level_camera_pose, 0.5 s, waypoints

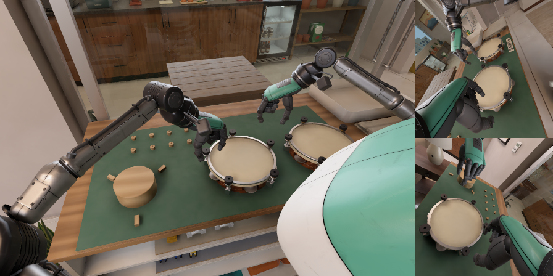R 199 403 572, 1 100 -1, -99 1 17, 32, tips 15 15 125, 15 79 125, 7 43 74, -10 40 66, -21 39 59. L 5 402 427, 1 100 -1, -78 0 -63, 32, tips 15 -14 124, 15 -79 125, 7 -44 74, -10 -40 66, -21 -39 59. Base. Camera 569, -1 64 77, 100 1 0
R550601393501600499401501517032t500500500i500500500m500500500r500500500l500500500 L501601357501600499422500437032t500500500i500500500m500500500r500500500l500500500 B500500500

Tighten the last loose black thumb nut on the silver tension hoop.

R574601395500600499414501550032 L476600367500600500449500414032r500500499l500500499
